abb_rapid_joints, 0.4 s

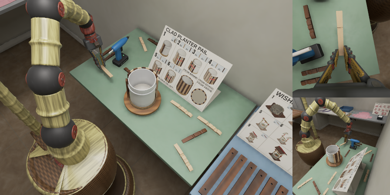R joints -42 26 17 94 -12 58 -29, 460 325 57, -5 -28 -96, -98 19 0, 18. Torso joints 124. Base. Camera 23 -472 1001, 40 38 -83, 69 -72 0
MoveAbsJ [-42.1,25.7,16.5,93.8,-11.7,57.7,-29.3], vmax, fine, tool0;
g_MoveTo 18.4;
Set_torso [124.4];
Set_base [0.0,0.0,0.0];

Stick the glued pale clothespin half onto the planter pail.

MoveAbsJ [-48.6,29.1,19.4,96.8,-34.9,74.3,-25.3], vmax, fine, tool0;
g_MoveTo 15.8;
